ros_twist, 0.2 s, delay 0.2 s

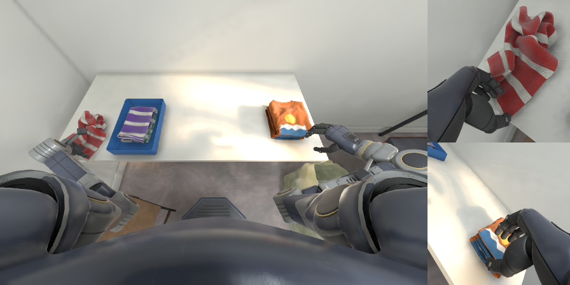R 359 -387 177, 32 18 -93, 81 46 37, 44, tips 15 17 125, 21 76 125, 4 76 126, -13 77 122, -28 79 109. L 375 629 40, 3 4 -100, -57 -82 -5, 37, tips 15 -21 125, 21 -72 125, 4 -73 126, -12 -74 122, -28 -75 109. Base. Head 0 62. Camera 97 0 666, 47 0 -88, 0 -100 0

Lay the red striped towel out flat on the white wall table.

right_twist: {linear: {x: 0.000, y: 0.000, z: 0.000}, angular: {x: 0.00, y: 0.00, z: 0.00}}
right_gripper: {position: 0.044}
right_thumb: {thumb_x: 0.000, thumb_y: 0.000, thumb_z: 0.000}
right_index: {index_x: 0.000, index_y: 0.000, index_z: 0.000}
right_middle: {middle_x: 0.000, middle_y: 0.000, middle_z: 0.000}
right_ring: {ring_x: 0.000, ring_y: 0.000, ring_z: 0.000}
right_little: {little_x: 0.000, little_y: 0.000, little_z: 0.000}
left_twist: {linear: {x: -0.002, y: 0.000, z: -0.043}, angular: {x: 0.04, y: 0.00, z: 0.09}}
left_gripper: {position: 0.037}
left_thumb: {thumb_x: 0.000, thumb_y: 0.000, thumb_z: 0.000}
left_index: {index_x: 0.000, index_y: 0.000, index_z: 0.000}
left_middle: {middle_x: 0.000, middle_y: 0.000, middle_z: 0.000}
left_ring: {ring_x: 0.000, ring_y: 0.000, ring_z: 0.000}
left_little: {little_x: 0.000, little_y: 0.000, little_z: 0.000}
cmd_vel: {linear: {x: 0.000, y: 0.000}, angular: {z: 0.00}}
head: {pan: 0.00, tilt: 0.00}
